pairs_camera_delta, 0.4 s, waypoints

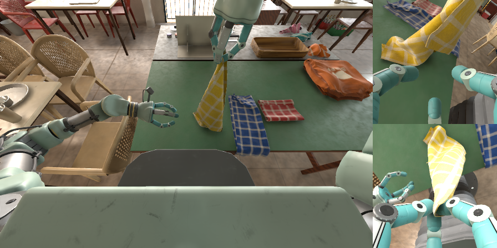R 92 -181 341, -10 51 85, 57 73 -37, 0, tips 0 -9 143, 6 4 143, -8 3 143. L -57 -35 550, 93 14 34, 35 -2 -94, 47, tips 0 32 146, 27 -15 146, -26 -15 146. Base. Head 0 58. Camera 1390, 0 -53 -85

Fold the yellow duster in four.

R: position x=+0 y=+0 z=+0 grip=+27 thumb thumb_x=+0 thumb_y=+23 thumb_z=-16 index index_x=-29 index_y=-17 index_z=-27 middle middle_x=+29 middle_y=-16 middle_z=-27 | L: position x=+26 y=-22 z=+25 rotation rx=+0.4 ry=+3.6 rz=+7.8 grip=+1 thumb thumb_x=+0 thumb_y=-1 thumb_z=+1 index index_x=+0 index_y=-1 index_z=+1 middle middle_x=-1 middle_y=-1 middle_z=+1 | base forward=+0 left=+0 turn_left=+0.0 | head pan=-0.2 tilt=-0.1
